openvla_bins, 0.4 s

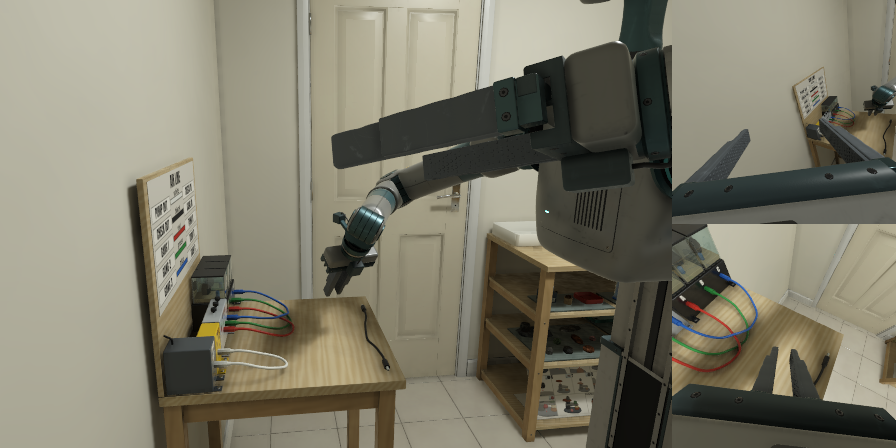R -8 173 1164, -29 66 69, 88 -9 46, 22. L 53 -54 365, -78 9 62, 62 -2 78, 128. Base. Camera 1380, 0 -97 -23

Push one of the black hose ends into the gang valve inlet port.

177 142 145 129 178 141 43 128 128 128 128 128 128 255 128 128 128
